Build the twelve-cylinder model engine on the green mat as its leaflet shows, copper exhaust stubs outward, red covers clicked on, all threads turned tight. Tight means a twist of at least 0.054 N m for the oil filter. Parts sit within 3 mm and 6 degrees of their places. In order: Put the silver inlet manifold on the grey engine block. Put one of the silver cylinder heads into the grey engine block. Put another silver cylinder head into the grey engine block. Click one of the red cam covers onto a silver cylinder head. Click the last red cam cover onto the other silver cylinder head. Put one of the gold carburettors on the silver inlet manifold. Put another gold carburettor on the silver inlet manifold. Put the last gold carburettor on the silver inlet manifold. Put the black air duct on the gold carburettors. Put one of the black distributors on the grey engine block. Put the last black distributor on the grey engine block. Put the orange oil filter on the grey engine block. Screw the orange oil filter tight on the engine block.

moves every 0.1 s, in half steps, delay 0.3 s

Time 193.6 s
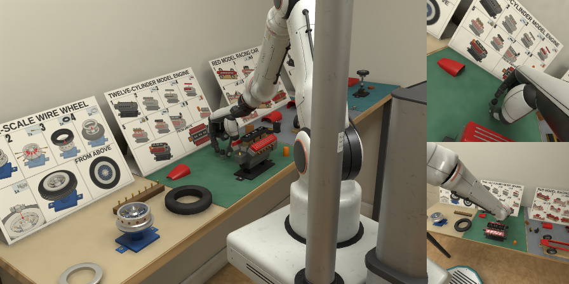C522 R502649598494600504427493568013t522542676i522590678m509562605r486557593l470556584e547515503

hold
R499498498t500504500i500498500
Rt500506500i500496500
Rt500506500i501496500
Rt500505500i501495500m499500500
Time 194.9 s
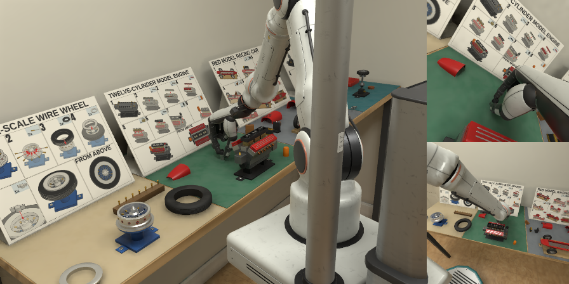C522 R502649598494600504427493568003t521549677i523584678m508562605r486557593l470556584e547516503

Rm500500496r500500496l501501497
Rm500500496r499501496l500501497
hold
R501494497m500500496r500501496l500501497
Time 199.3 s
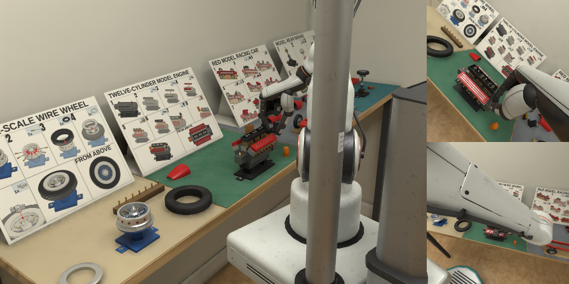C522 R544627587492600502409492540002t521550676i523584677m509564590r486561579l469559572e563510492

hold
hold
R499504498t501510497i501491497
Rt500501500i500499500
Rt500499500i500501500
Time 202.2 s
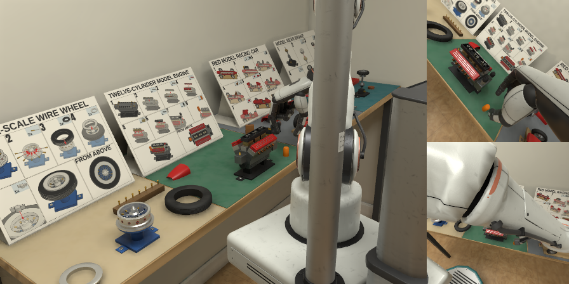C522 R557635600496600500406496535026t521533677i522599678m509562606r486557594l470555584e569518506

hold
hold
hold
hold
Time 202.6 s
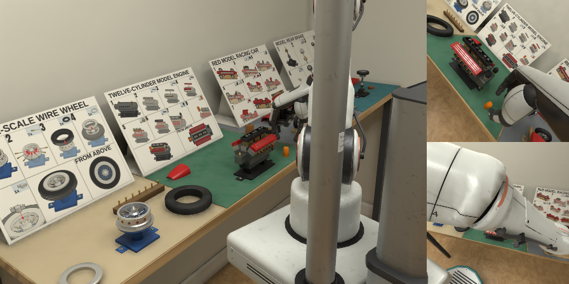C522 R557639600497600501406497535026t521533677i522599678m509562606r486557594l470555584e569520509

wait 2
R497508499t501506500i500495500
R497520499501498502500
R497530497i500495500
R497534499t500503499i500497499m500500499
R499532498t501508498i501492498m500500497r500500497l501501498
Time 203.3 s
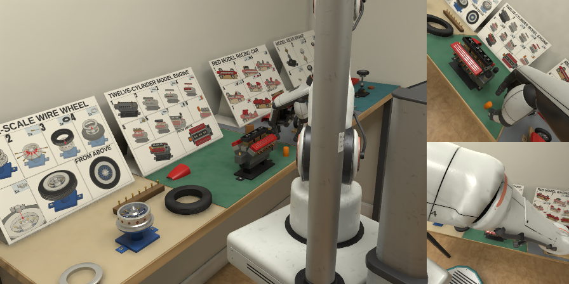C522 R557639600497600501406497535024t521535677i522598678m509562606r486557594l470555584e569520509

R499526498500500500500t500502500i500498500m499500500r499500500l501500500
R499518498t500506499i500493499m500500498r500500498l500501498
R499512498t500511497i501488497m500500495r500500496l500500496
Rt499496501i499503501m500500502r500500501l500500501
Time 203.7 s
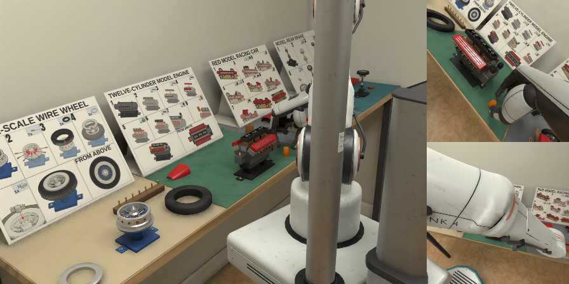C522 R557646600496600501406496534016t522540676i522593677m509562605r486557593l470555584e570523512

Rt499492502i498508502m500500503
Rt499491502i498510502r500500503l500500503
Rt500497500i499503500m500500501r500500501
Rt500505500i500496500
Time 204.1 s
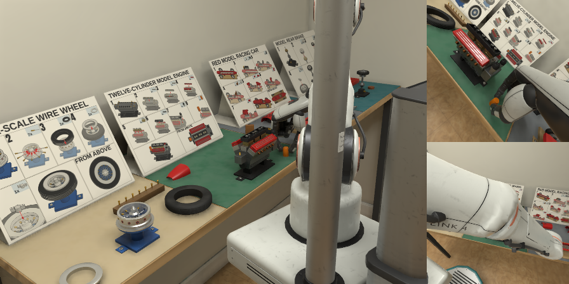C522 R557650600496600501406496534006t522547675i523586676m509562601r486557590l470556581e570524514

Rt501507500i501494500
hold
Rt500505500i501494500m499500501l501500500
Rt500504500i500495500
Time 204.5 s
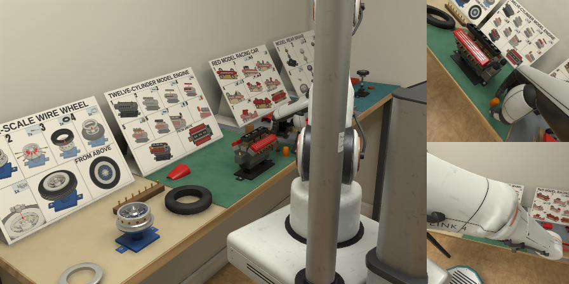C522 R557650600496600501406496534016t521540677i521593678m509562605r486557593l469556584e570524514

Rt500504500i500494500
Rt500503499i500496499m500500499
Rt501510496i502489496m500500496r500501497l500500498
Rt502517494i503483493m501499495r500500496l501500496
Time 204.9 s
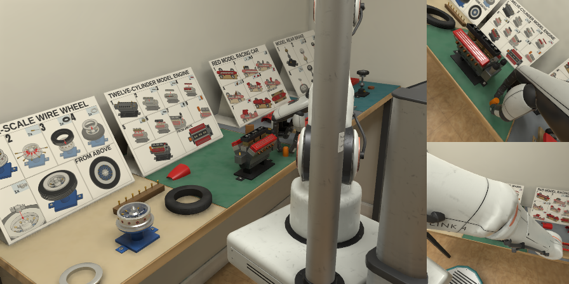C522 R557650600496600501406496534006t522547677i522586678m509561606r486557593l470556584e570524514

Rt502519494i503483494m500500495r500500496
Rm500500495r500500496l501501496
Rm500500495r500500496l501501496
Rm500500496r500501496
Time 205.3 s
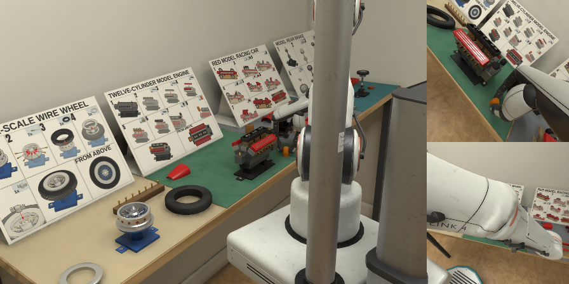C522 R557650600496600501406496534004t522547676i523583678m509562602r486557591l470556582e570524514

Rm500500496r500501496l500501497
Rm500500496r500501496l500501497
R499494498m500500496r499501496l500501497
R499470498500502500500m500501496l500501497
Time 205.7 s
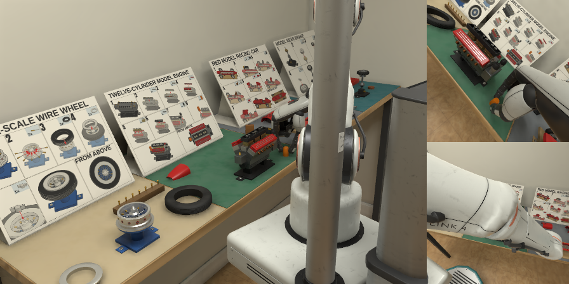C522 R557650600496600501406496534003t522548676i523583678m509562597r486557586l470557577e570524514

R498440496500504500500m500501497r499502498
R493412490500506500500
R486398484500508500500m500501498r500502499l500501499
R476392476500510500500
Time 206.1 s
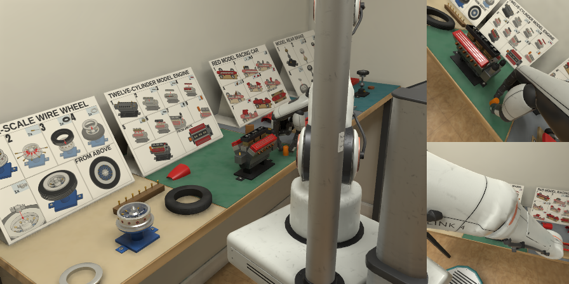C522 R557648600496600501406496535004t522548676i523583678m509562592r486558581l469558574e570523512

R468398469498510501500
R462404460498510501500
R455410455498508501500
R445418446498508501500
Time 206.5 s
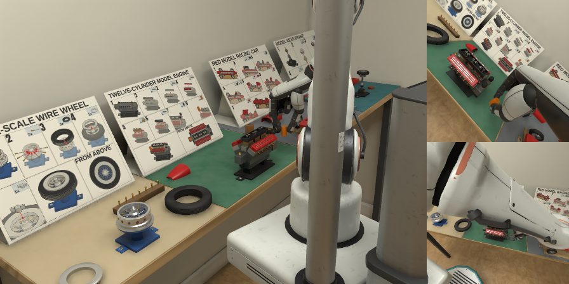C522 R554627597496600502409496540004t522548676i523583678m509564589r486560580l469559572e566514500

R440428442498510501500
R432440434498510501500
R428456430498508501500
R425480427498508501500
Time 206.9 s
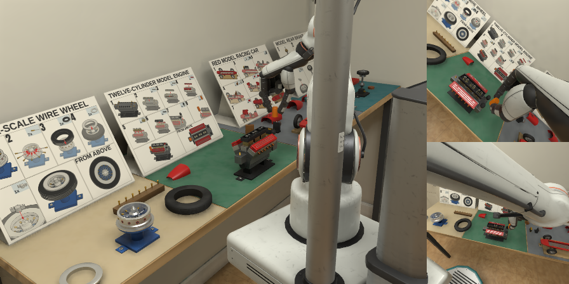C522 R544607588496600502412495547004t522548676i523584678m509564589r486561580l469560572e560506481

R425504427498510501500
R430536433500510500500
R442562445501508502500
R461584463499508503500
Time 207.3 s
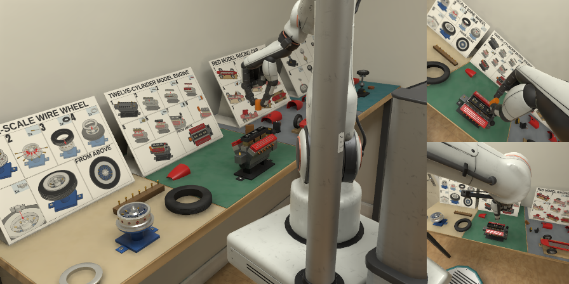C522 R529598573497600502416496553004t522548676i523584678m509564589r486561580l469560572e555503460

R477594478499508503500
R491584489501508502500
R498562496
R502532499501502502500
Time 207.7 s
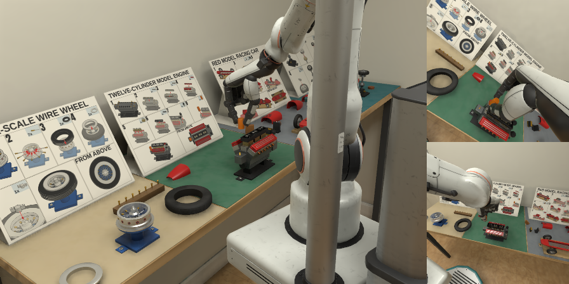C522 R516610561497600502420496559004t522548676i523584678m509564589r486561580l469560572e556503451

R502510499
hold
hold
hold
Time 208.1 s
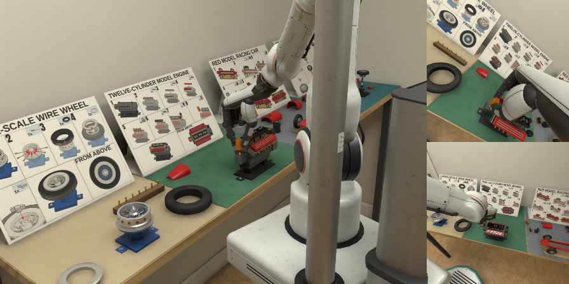C522 R514624559496600502422496563004t521548676i523584678m509564589r486561580l469560572e555503457

hold
R501500502
hold
R501500502
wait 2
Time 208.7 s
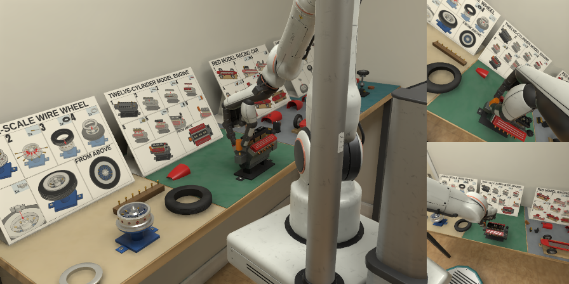C522 R514624559496600502422496563004t521548676i523584678m509564589r486561580l469560572e555503457

hold
R502504499
R503508501
R503510501
R502508499
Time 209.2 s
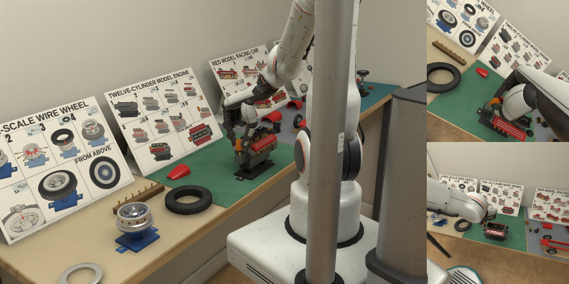C522 R514624560496600502422496563004t521548676i523584678m509564589r486561580l469560572e555502457

R502506499
R502502499
Rt503518494r500501499
R500500500
